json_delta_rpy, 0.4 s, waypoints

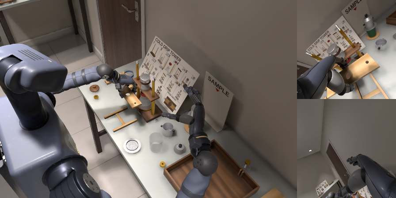R 469 -97 571, -24 97 -5, 87 24 43, 96, tips 15 -12 123, 21 106 124, 4 106 125, -13 107 122, -28 104 102. L 508 360 184, 1 0 -100, -100 -2 -1, 50, tips 15 -14 124, 24 -79 125, 7 -79 125, -10 -42 56, -22 -41 51. Base. Camera 70 -591 1251, 35 59 -73, 86 -51 0

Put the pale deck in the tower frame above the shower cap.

{"right": {"position": {"x": 0.1, "y": -0.1, "z": -0.1}}, "left": {"position": {"x": 33.6, "y": 5.6, "z": 109.7}, "rotation": {"roll": -0.1, "pitch": 0.2, "yaw": 0.0}, "grip": 0.36, "thumb": {"thumb_x": 2.8, "thumb_y": -32.6, "thumb_z": -8.2}, "index": {"index_x": -1.4, "index_y": 16.7, "index_z": -2.9}, "middle": {"middle_x": -0.7, "middle_y": 16.8, "middle_z": -4.2}, "ring": {"ring_x": -0.4, "ring_y": -0.3, "ring_z": -0.5}, "little": {"little_x": 0.3, "little_y": -0.1, "little_z": -0.5}}, "base": {"forward": 0.0, "left": 0.1, "turn_left": 0.0}}
